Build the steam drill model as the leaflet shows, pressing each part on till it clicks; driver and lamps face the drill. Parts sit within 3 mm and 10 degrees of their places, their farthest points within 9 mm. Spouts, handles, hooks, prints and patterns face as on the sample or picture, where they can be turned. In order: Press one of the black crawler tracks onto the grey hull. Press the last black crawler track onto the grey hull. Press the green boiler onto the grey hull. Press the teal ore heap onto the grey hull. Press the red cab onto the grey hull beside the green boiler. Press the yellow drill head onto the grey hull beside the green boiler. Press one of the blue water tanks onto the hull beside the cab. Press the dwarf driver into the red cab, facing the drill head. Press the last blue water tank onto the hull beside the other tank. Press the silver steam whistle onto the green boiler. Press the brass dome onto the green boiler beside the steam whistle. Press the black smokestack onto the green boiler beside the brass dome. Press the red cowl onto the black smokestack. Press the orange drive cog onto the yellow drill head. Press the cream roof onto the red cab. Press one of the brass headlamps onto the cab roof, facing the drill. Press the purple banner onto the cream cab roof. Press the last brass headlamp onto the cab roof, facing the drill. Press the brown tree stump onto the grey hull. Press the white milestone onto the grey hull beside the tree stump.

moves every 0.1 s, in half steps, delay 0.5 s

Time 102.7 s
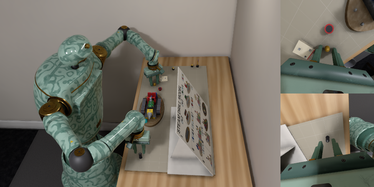C540 R472772470500600500401500513030e423712417 L496782609500600500408500462033e453718667

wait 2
L500496500
L499476496500502500500
L497452487
L493434461500506500500
L493428433500510500500
L490436408501512502500e575504452
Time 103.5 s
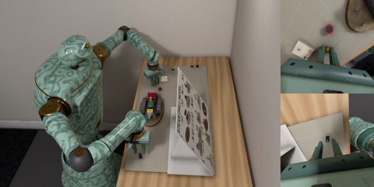C540 R472772470500600500401500513030e423712417 L496782609500600500408500462016e453718667

L488448394501512502500e587500436
L487456390500514500500e590496421
L486462388498514501500
L488462387498512501500
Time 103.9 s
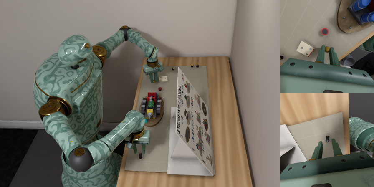C540 R472772470500600500401500513030e423712417 L495771603500600500406500465016e455717666

L486464385500512500500
L486474388499512498500
L487488395497512500500
L489510423497508500500
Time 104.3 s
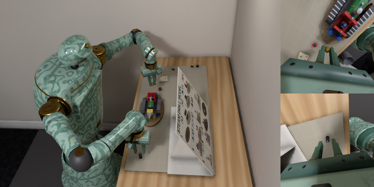C540 R472772470500600500401500513030e423712417 L492760581500600500403500474016e472717652

L492528454497506500500
L496528483
L499518496
L500508500500500500500
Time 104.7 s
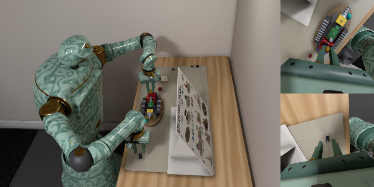C540 R472772470500600500401500513030e423712417 L490754560500600501402500482016e488713630

hold
L498500501
hold
hold
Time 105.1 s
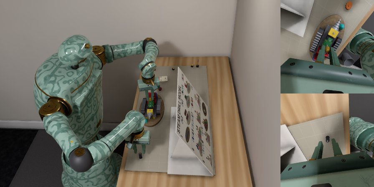C540 R472772470500600500401500513030e423712417 L488759548500600500401500487016e492716619

hold
L500508503493500498500
L498516504486500496500
L498518504486500496500
L498516501490500498500
L499514498
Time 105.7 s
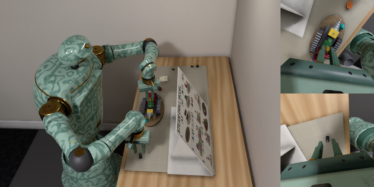C540 R472772470500600500401500513030e423712417 L489759548500600500401500487016e492717619

L500510500
L500508500
L498510501
L498512501
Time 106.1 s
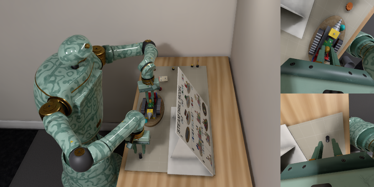C540 R472772470500600500401500513030e423712417 L488763549502600492401501487016e490722623

L498516501
L498522501500500500500
L498528501
hold
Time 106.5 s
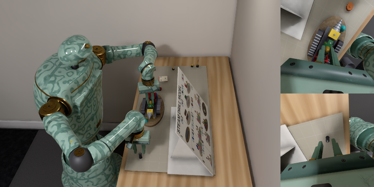C540 R472772470500600500401500513030e423712417 L488765548502600491401501487016e489725624

hold
L498512504
L498504504
L500502503
